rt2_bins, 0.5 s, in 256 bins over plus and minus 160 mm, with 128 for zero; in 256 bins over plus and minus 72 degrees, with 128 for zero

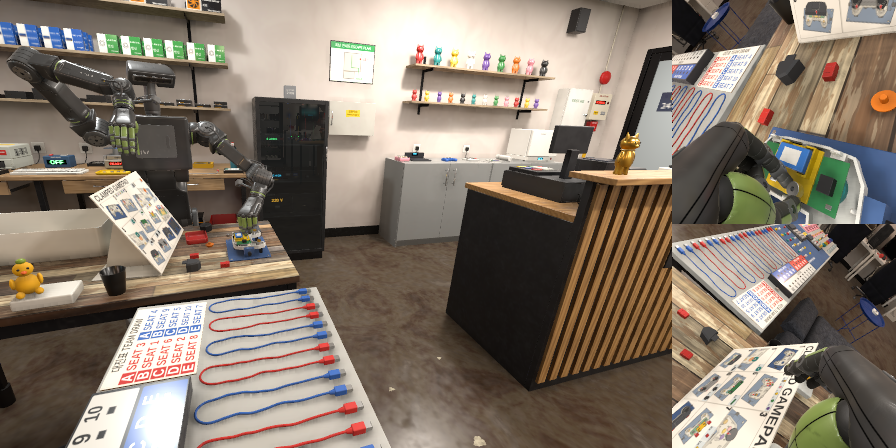R 425 -44 1106, 0 0 -100, 100 0 0, 96, tips 15 -12 123, 21 106 124, 4 106 125, -13 107 122, -28 104 102. L 566 313 805, -1 2 -100, -73 68 2, 0, tips 15 -37 123, 16 -60 124, 6 -43 72, -10 -40 63, -22 -39 58. Base. Camera 1747 138 1244, -86 40 -32, 41 91 4

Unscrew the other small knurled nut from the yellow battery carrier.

0 128 128 128 128 128 128 0 128 128 128 128 128 128 128 128 128 128 128 128 128 128 128 126 127 128 127 128 189 255 128 125 127 128 130 127 128 129 125 128 128 126 128 128 126 128 128 128
